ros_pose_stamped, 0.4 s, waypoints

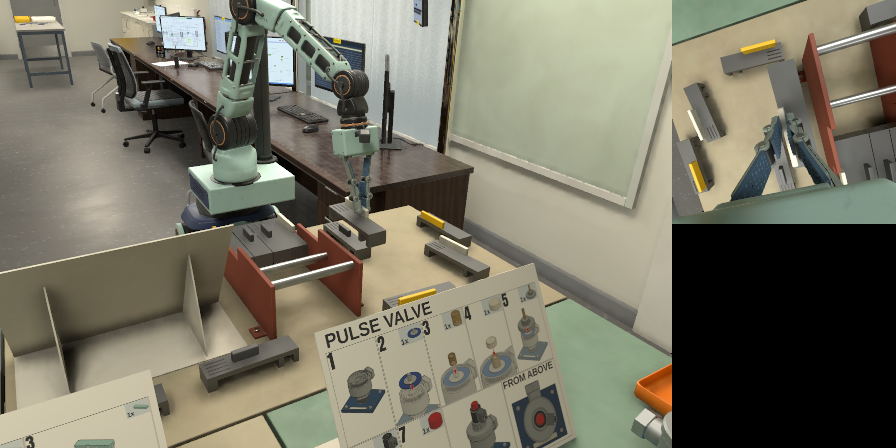R 505 150 1054, 24 0 -97, 0 -100 0, 10. Base. Camera 1519 -496 1557, -79 45 -42, 49 87 2
pose: {position: {x: 0.5050, y: 0.1505, z: 1.0535}, orientation: {x: 0.993, y: -0.001, z: 0.120, w: 0.001}}
gripper: {position: 0.0096}
base: {forward: 0.0000, left: 0.0000, turn_left: 0.000}

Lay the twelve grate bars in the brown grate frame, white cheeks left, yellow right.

pose: {position: {x: 0.4693, y: 0.0673, z: 1.0828}, orientation: {x: 0.992, y: 0.006, z: 0.122, w: 0.014}}
gripper: {position: 0.0000}
